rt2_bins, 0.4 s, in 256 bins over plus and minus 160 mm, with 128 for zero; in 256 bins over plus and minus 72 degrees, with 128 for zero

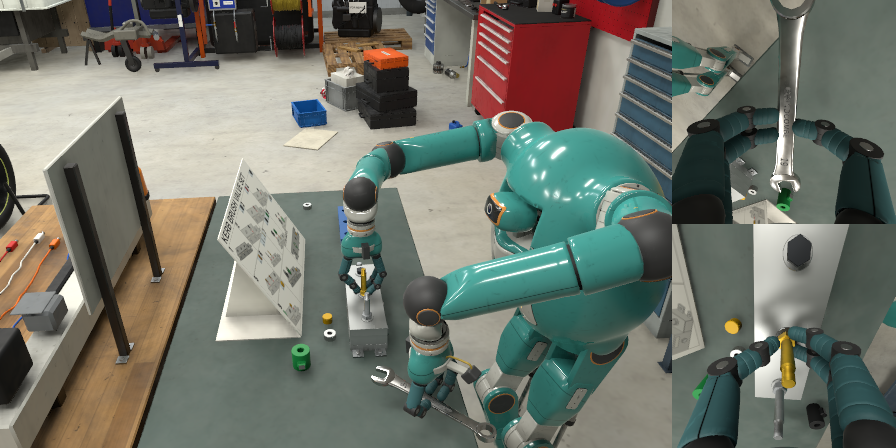R 488 1 83, 0 1 -100, -100 1 0, 9, tips 0 -13 145, 12 13 146, -12 14 146. L 461 376 103, -11 -9 -99, 79 59 -14, 12, tips 0 17 130, 12 -13 131, -12 -12 131. Base. Camera 732 1007 830, -16 -86 -49, -98 20 -4

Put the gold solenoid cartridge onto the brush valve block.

0 127 127 128 128 128 46 255 128 128 128 128 128 128 128 128 128 128 128 128 128 128 128 255 128 128 128 128 128 128 128 128 128 128 128 128
